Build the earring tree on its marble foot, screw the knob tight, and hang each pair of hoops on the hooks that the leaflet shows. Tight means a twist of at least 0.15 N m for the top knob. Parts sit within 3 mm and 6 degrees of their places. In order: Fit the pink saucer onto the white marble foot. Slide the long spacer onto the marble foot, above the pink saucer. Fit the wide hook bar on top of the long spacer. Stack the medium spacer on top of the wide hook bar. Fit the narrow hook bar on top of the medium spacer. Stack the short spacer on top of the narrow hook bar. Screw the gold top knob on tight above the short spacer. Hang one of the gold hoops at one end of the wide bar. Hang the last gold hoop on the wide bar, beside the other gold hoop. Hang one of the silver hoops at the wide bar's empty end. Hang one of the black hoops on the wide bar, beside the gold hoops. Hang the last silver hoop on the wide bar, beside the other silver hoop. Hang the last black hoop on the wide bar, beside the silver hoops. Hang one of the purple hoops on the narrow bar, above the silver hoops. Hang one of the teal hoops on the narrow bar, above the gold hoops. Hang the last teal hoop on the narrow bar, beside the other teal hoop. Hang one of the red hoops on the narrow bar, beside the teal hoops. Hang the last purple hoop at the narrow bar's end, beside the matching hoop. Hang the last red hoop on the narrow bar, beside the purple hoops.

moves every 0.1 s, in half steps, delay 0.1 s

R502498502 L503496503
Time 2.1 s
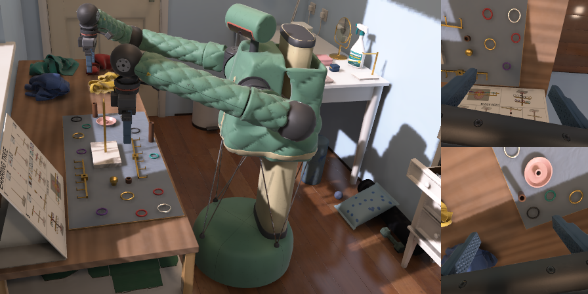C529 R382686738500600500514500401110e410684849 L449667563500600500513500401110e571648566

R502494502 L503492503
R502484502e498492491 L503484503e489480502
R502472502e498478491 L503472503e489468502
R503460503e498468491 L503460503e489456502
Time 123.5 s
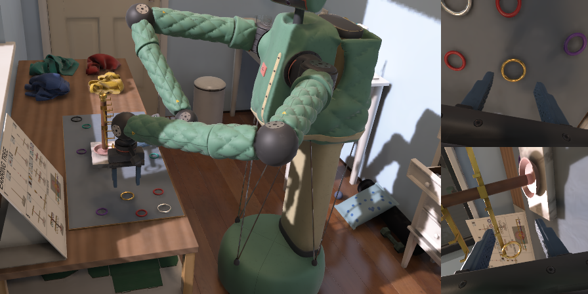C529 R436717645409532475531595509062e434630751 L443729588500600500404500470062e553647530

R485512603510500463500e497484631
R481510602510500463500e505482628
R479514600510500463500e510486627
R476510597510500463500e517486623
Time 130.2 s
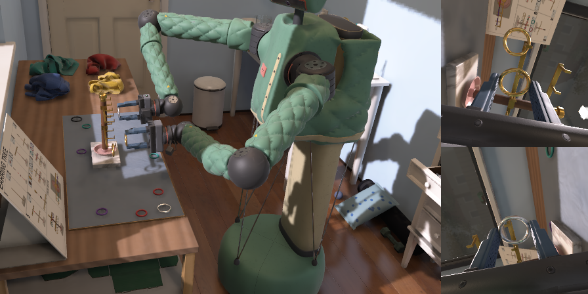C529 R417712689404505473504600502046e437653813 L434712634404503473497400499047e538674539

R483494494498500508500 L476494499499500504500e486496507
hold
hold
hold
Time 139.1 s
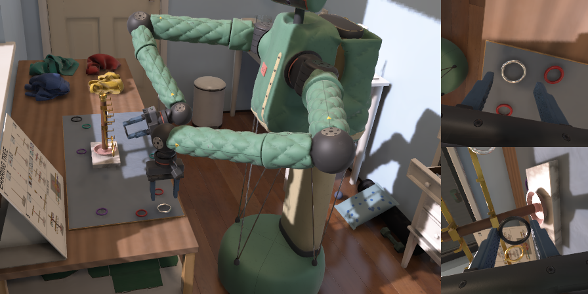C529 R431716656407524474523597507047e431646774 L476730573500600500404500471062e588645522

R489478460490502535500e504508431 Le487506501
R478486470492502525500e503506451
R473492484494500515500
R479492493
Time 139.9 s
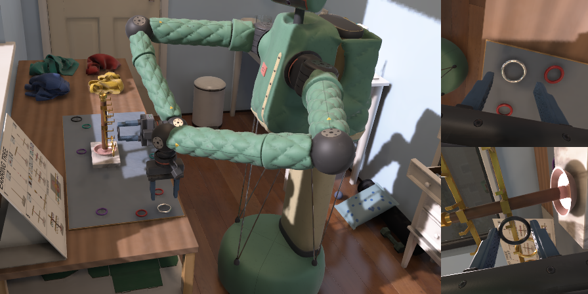C529 R425712648404500473500600500047e432647760 L476729574500600500404500471062e588646522

hold
R488496499
R476496497 L502500502
R470498495 L502522502
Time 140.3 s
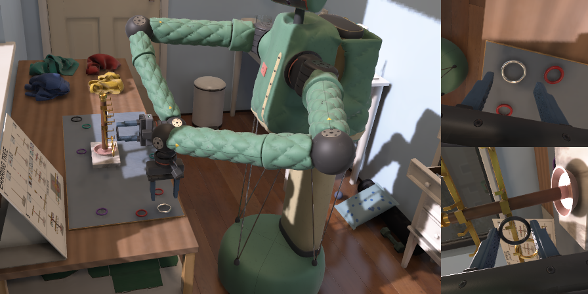C529 R423712647404500473500600500047e432647760 L476730573500600500404500471062e588646522

R472500496 L502546502
R482508498e502506490 L503552503
R492514498e501510488 L503542503e481512502
R500508500 L502520502
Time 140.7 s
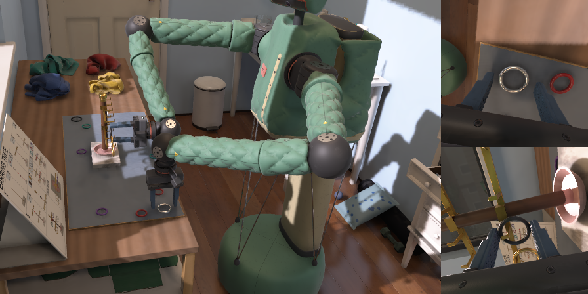C529 R418714646404500473500600500047e432647761 L476739574500600500404500471062e587649522

R502500502500500500500 L500500502
R503502505
R503500503500500500511 L502496500500500500460
L502496502500502500460
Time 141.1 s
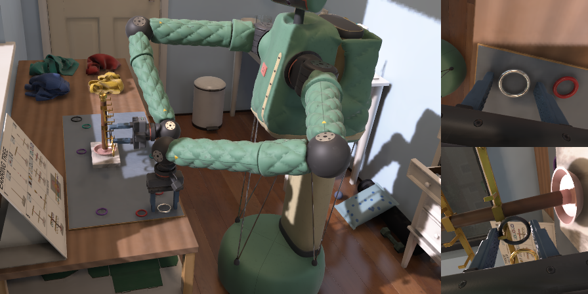C529 R418714646404500473500600500047e432647760 L476741574500600500404500471062e586649522

L502496502500500500460
L502496502500500500460
R505494505 L502492502500500500490
R524496510 L502472502498500502490
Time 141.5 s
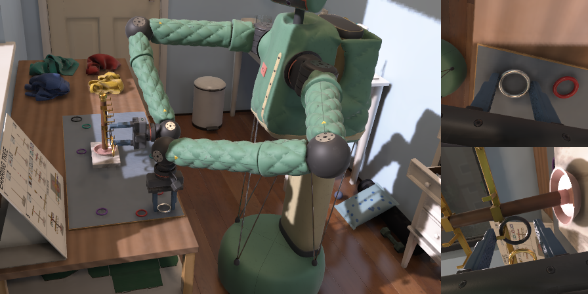C529 R418715646404500473500600500058e432648760 L476741574500600500404500471047e586649522

R543498518500500498504 L496450509497500505490
R548500540503500486500e499506520 L482448535494500517500
R541502561508502475500e496494554 L467456564491500529500e472492504
R523506579510502467500e498492580 L458468583490502535500e460496505
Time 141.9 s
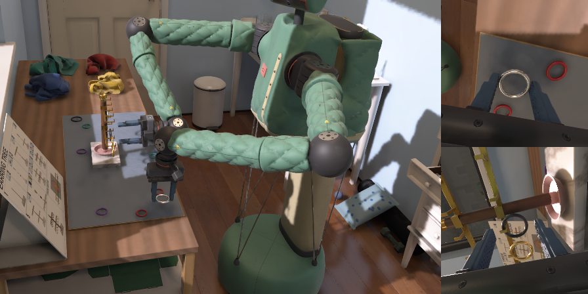C529 R427715651404507474506600502062e431648762 L473733578491600497405491471047e587648522

R507506588509502463500e500486598 L455478590490502537500e451498507
R498508590509500463500e506482608 L455486590490502537500e440506509
R498506588509500463500e509478611 L453484588490500537500e435508514
R498506588510500465500e516480610 L456482586490500535500e429512514
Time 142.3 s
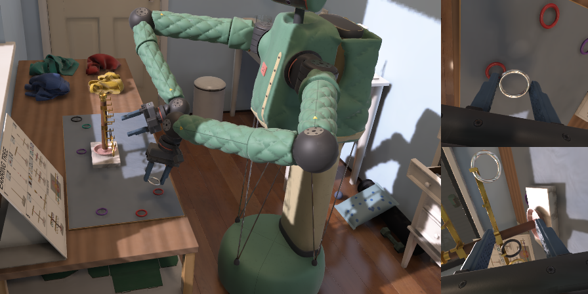C529 R428717669409533475532594509062e432644783 L463728596466593489410464474047e578647524

R495508591510502463500e521480614 L457482589490502537500e422516519
R483506591509502463500e527474613 L455480588490502537500e418516524
R476508589509500463500e534476612 L457480589490500537500e408524526
R463510582510500465500e534478600 L457482589490500537500e408530534
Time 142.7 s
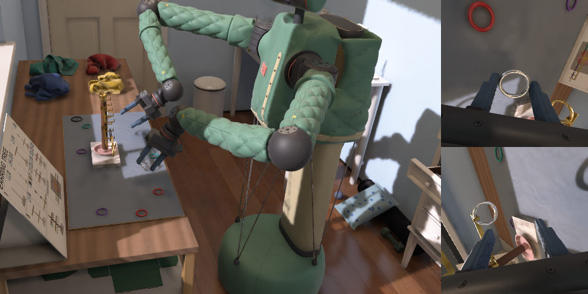C529 R426719688421558479556582514062e436639808 L453725615443580483423440478047e562649527

R452510575510500465500e535478588 L457480589490502537500e404532542
R439512568509500463500e533478571 L457480589490502537500e399534545
R430514562509500463500 L459480591490500537500e396536552
R422510552510498463500 L459476589490500537500e398538559
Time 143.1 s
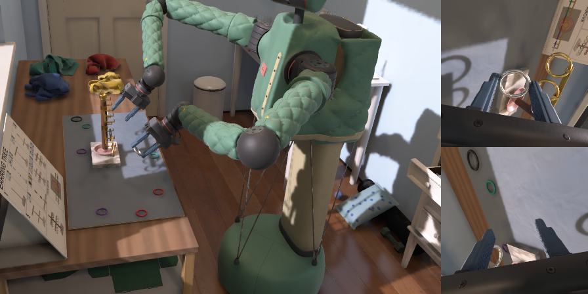C529 R414722704439578484575563519062e444633828 L444721634424561478441421484047e543655535

R420512543510498463500 L459478589490500537500e402540562
R415512538510498465500 L459478587490502537500e404538570
R414514534510498465500 L461480588490502537500e407536575
R410510533510498463500 L461476590490500537500e407534581
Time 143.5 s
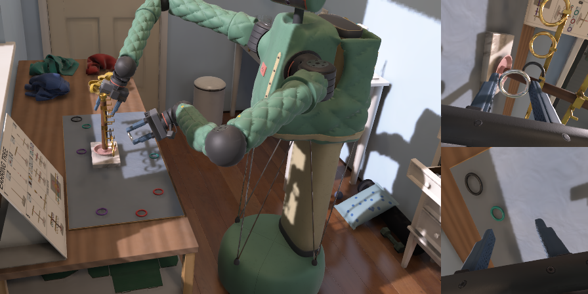C529 R396726713462592489588540525062e447629833 L435717652411538475464407490047e522663548

R410510533510498463500 L461476588491500537500e413530585
R413510531510498465500 L460478583490502537500e424528581
R415508530510498467500 L457478578490502537500e430526582
R431504523508498475500 L455484545494500525500e454514557
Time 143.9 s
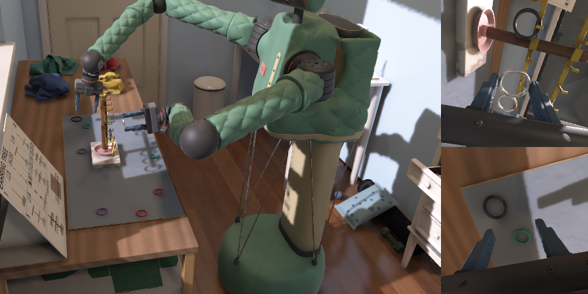C529 R376729720488599496595512528062e444630827 L426713671404510474490401498047e503668566

R451502515506498481500 L458488515496500516500e477504530
R476498507 L474492498
R496494501502500498500
R502494500
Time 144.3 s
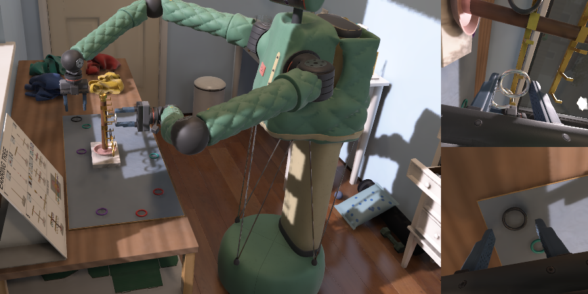C529 R367730723500600499596500529062e441634820 L418712675404500474500400500047e497669574

hold
hold
hold
R503498497 L501498496
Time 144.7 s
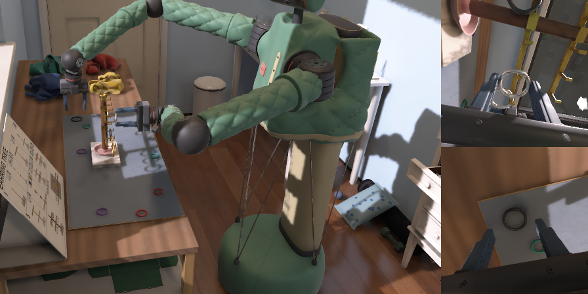C529 R367730723500600500596500529062e441634820 L418711675404500474500400500047e497669574

R503496495 L503498495
R503496497
L502498498
hold
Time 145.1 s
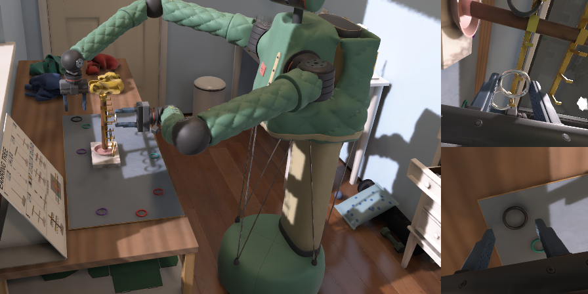C529 R367730723500600500596500529062e440634819 L418712674404500474500400500047e497670573

hold
L491496496
R502500498 L478498491
R502522498 L472498489
R502546498 L476502490e497500503
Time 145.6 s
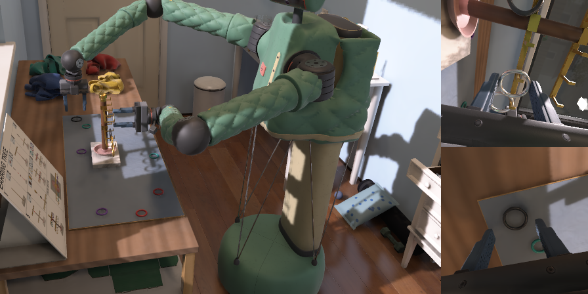C529 R367730723500600500596500529062e440634819 L415712674404500474500400500047e497670573

R504552501 L483508492e497502505
R502538500 L493512496
R504520499 L502508498
L504502499
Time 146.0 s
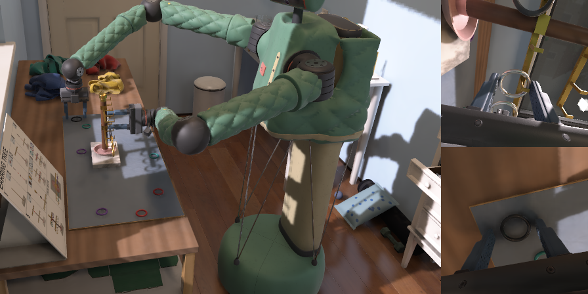C529 R367740723500600500596500529062e439639818 L411714672404500474500400500047e497669574

R502496498
R502498500502500500460 L502500498500500500511
R500498500502500500460
R500496498500500500460
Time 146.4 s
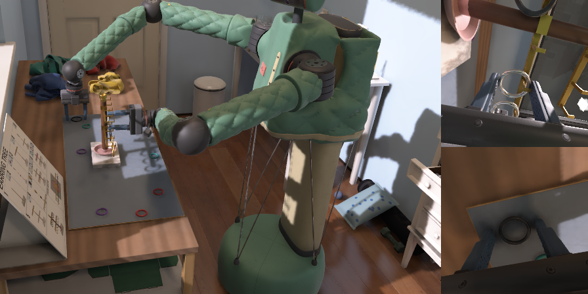C529 R367741723500600500596500529058e439639818 L411714672404500474500400500047e497670574

R502496498500500500490
R502492498500500500490 L506496499
R504472499500500502490 L525496506
R509450496499500506500 L550498507500500498494
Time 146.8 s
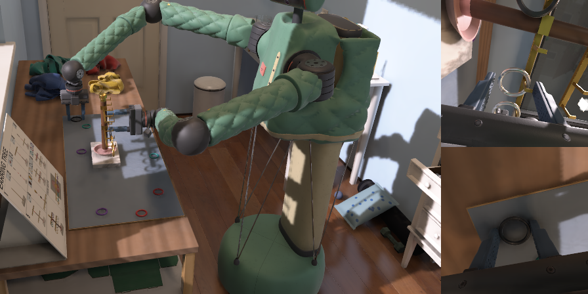C529 R367741723500600500596500529047e439639817 L411714672404500474500400500058e497670574

R529444488496500518500 L568502491503500488500e519506478
R550452481493502529500 L575510468507498477500e535496457
R565464476492500535500e516472530 L573516443509498469500e554488434
R572474473492500535500 L566518425510500465500e573486424
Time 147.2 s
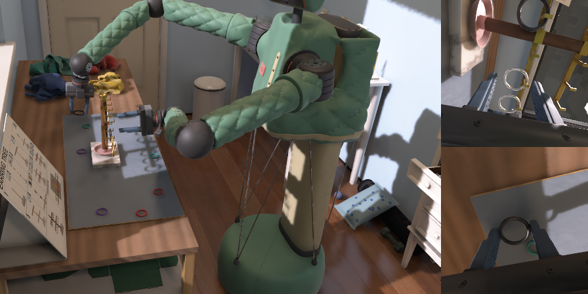C529 R372731720487599497595513528047e442633824 L424716670404509473491400498052e502670568

R575478470492500535500 L560520415510500465500e585480415
R574480472490500533500 L557520413510500465500e590478420
R572478471490498533500 L550516409510498463500e594468423
R572478471492498535500 L542512407510498463500e597460428
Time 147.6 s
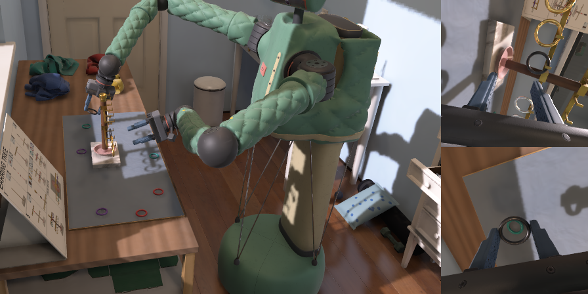C529 R388726715462592491588539527047e446628831 L437720653410535475466406491052e519666551

R573478468492500535500 L533508403510498465500e600458433
R574478464490500537500 L526506397510500463500e602456439
R573478461490500537500 L515502397510500463500e596456448
R569476458490500537500 L505500399510500463500e581456461
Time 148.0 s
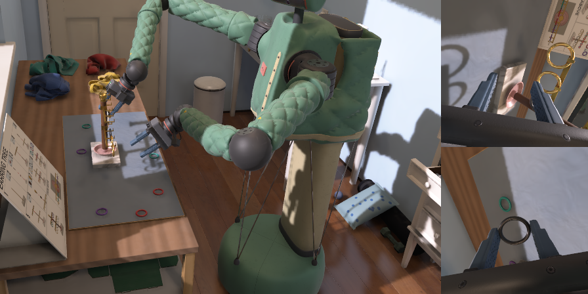C529 R403722708439578485575562524047e447629832 L444723632423560478443420484052e541657536

R566478454490498537500 L495500398510498463500e564460474
R565480447490498537500 L490504401510498463500e550468481
R559480442488500536500 L484506402510500463500e531472491
R554482434488500536500 L477506402510500463500e515476495
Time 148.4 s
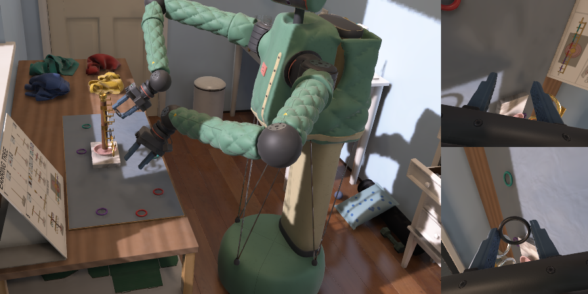C529 R417718698421558479555581519047e442634823 L444724611441579483424439478052e557648529

R543486430490500535500 L474506408510498465500e498484502
R533486426490500535500 L472508409510498465500e480486508
R523488419488500536500 L468510408510500463500
R511488416488500536500 L467506410510500463500
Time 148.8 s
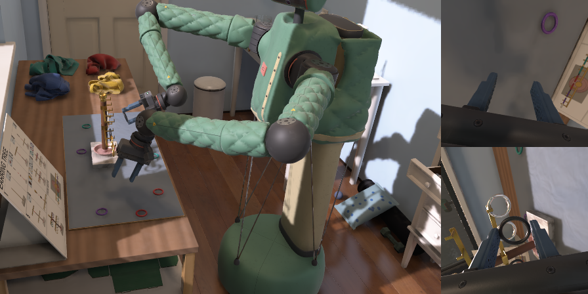C529 R426714683410535475533594511047e434640801 L438727590464593489411463474052e560644528

R498490420488500536500 L466508414510498463500
R489488424488500534500e492532402 L465506418510498465500
R475490447492500525500e497514432 L472504436506500473500e439506525
R468492470496500518500e498504463 L481500450504500481500e450502521
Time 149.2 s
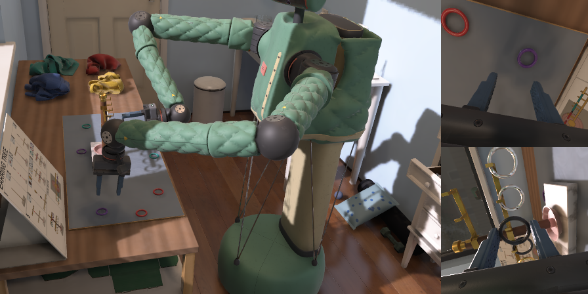C529 R426713665404508473508600502047e431648779 L430729571490599498405490471052e552644531

R478490491 L489492477502500490500
R494498501 L499498494
hold
hold
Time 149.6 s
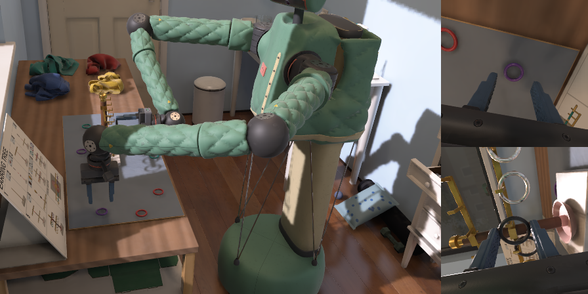C529 R422712661404500473500600501047e431648775 L427730564500600501404500471052e547643533

hold
L502498502
R501498504 L501496504
R503498507 L503496507
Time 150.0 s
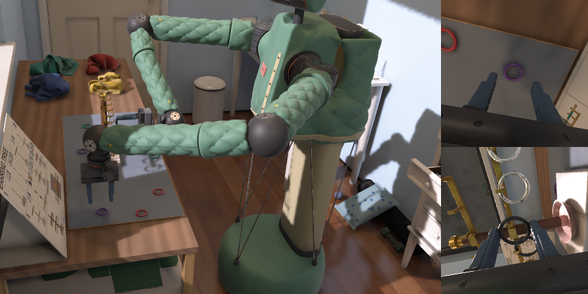C529 R421712660404500473500600501047e431648775 L427730564500600500404500471052e547643533

hold
hold
hold
R490496498
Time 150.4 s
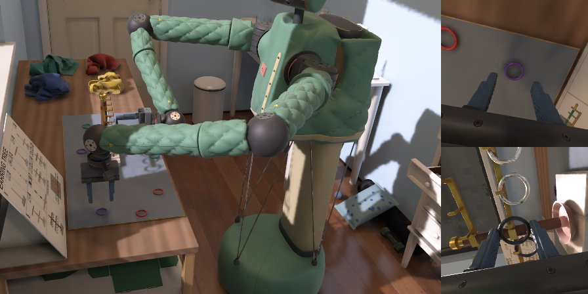C529 R422712661404500473500600501047e431648775 L427730564499600500404500471052e547643533

R476496497498500502500 L502500502
R470496495 L502522502
R472500496 L503544505498500500500
R484508498e500506490 L503550503
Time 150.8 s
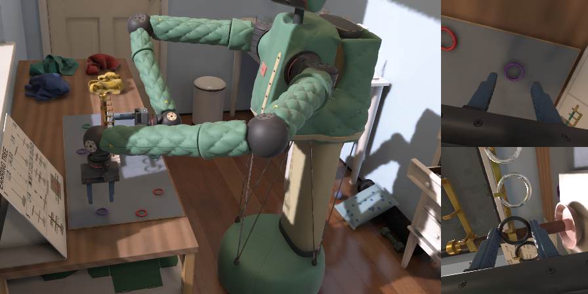C529 R417712660404499473499600500047e431648776 L427732564499600500404500471052e547644533

R494512501 L502540502
R500506502 L502520502500500500500
hold
hold
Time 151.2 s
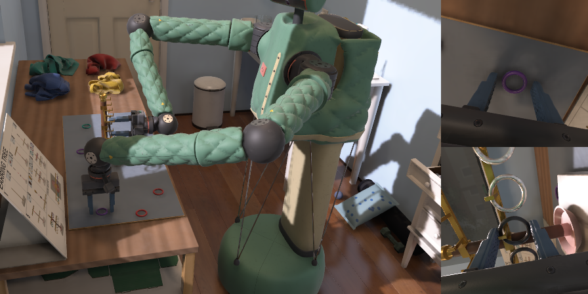C529 R415714659404499473499600500047e431648775 L427741565500600500404500471052e545648534

R502500502500500500511 L502496500500500500460
L502498500500500500460
L502498502500500500460
L502496502500500500463
